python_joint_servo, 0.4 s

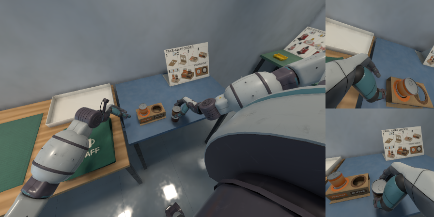R joints 24 94 -62 130 -15 -40 156, 455 -426 98, 38 44 -81, 75 -66 -1, 48, tips 22 25 153, 30 92 154, 6 93 154. L joints 51 23 -58 98 43 -57 78, 642 -159 97, -24 -69 -68, -95 2 31, 25, tips 21 -26 153, 22 -90 155, 9 -54 93. Torso joints 544. Base. Head -38 50. Camera 121 -48 719, 50 -40 -77, -62 -79 0
right.servo_j([0.420, 1.647, -1.087, 2.269, -0.257, -0.699, 2.730])
right.gripper.move(0.048)
right.move_thumb(0.022, 0.025, 0.153)
right.move_index(0.030, 0.092, 0.154)
right.move_middle(0.006, 0.093, 0.154)
left.servo_j([0.889, 0.396, -1.007, 1.717, 0.755, -1.003, 1.360])
left.gripper.move(0.025)
left.move_thumb(0.021, -0.026, 0.153)
left.move_index(0.022, -0.090, 0.155)
left.move_middle(0.009, -0.054, 0.093)
torso.move(0.544)
base.move(0.000, 0.000, 0.000)
head.move(-0.668, 0.872)

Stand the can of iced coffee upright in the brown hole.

right.servo_j([0.459, 1.683, -0.989, 2.332, -0.041, -0.722, 2.588])
right.gripper.move(0.033)
right.move_thumb(0.023, 0.040, 0.150)
right.move_index(0.030, 0.082, 0.152)
right.move_middle(0.006, 0.089, 0.153)
left.servo_j([0.888, 0.395, -1.007, 1.715, 0.756, -1.002, 1.360])
left.move_index(0.022, -0.090, 0.154)
